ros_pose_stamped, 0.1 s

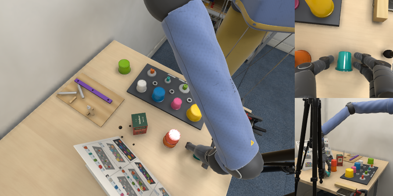R 676 -373 35, -28 14 -95, 42 91 1, 57, tips 0 -40 176, 15 39 178, -15 39 178. Base. Camera 830 -669 783, -49 4 -87, -4 100 7
pose: {position: {x: 0.6763, y: -0.3730, z: 0.0348}, orientation: {x: -0.210, y: -0.965, z: -0.038, w: 0.154}}
gripper: {position: 0.0569}
thumb: {thumb_x: 0.0000, thumb_y: -0.0404, thumb_z: 0.1764}
index: {index_x: 0.0152, index_y: 0.0388, index_z: 0.1781}
middle: {middle_x: -0.0152, middle_y: 0.0392, middle_z: 0.1782}
base: {forward: 0.0000, left: 0.0000, turn_left: 0.000}

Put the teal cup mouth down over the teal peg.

pose: {position: {x: 0.6751, y: -0.3718, z: 0.0358}, orientation: {x: -0.212, y: -0.976, z: -0.013, w: 0.051}}
gripper: {position: 0.0574}
thumb: {thumb_x: 0.0000, thumb_y: -0.0407, thumb_z: 0.1765}
index: {index_x: 0.0152, index_y: 0.0391, index_z: 0.1782}
middle: {middle_x: -0.0152, middle_y: 0.0395, middle_z: 0.1782}
base: {forward: 0.0000, left: -0.0001, turn_left: 0.000}
